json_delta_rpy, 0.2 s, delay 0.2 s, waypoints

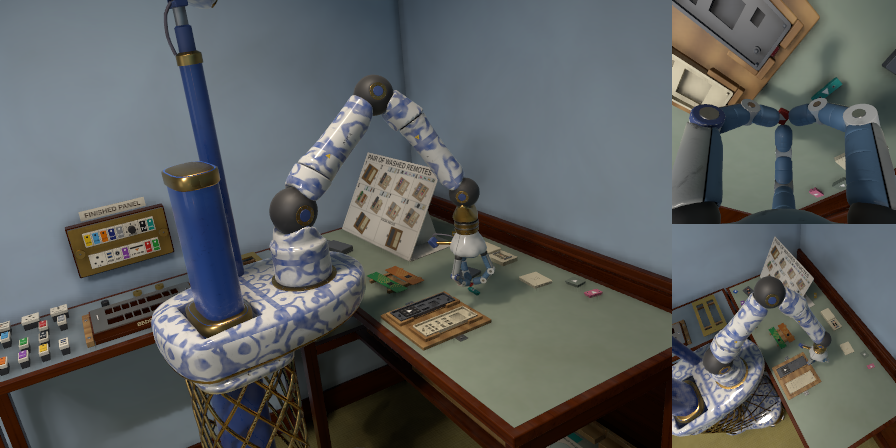R 459 -153 58, 2 0 -100, 100 7 2, 12, tips 0 -14 132, 13 7 133, -11 6 133. Base. Camera -507 -1152 760, 48 81 -34, 83 -54 -13

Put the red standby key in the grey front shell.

{"arm": {"position": {"x": -60.4, "y": 50.2, "z": -17.1}, "rotation": {"roll": 0.1, "pitch": 0.8, "yaw": -9.6}, "grip": 0.00, "thumb": {"thumb_x": 0.0, "thumb_y": 1.6, "thumb_z": -1.1}, "index": {"index_x": -3.1, "index_y": -1.5, "index_z": -2.1}, "middle": {"middle_x": 3.0, "middle_y": -1.2, "middle_z": -2.1}}, "base": {"forward": 0.1, "left": -0.4, "turn_left": 0.0}}
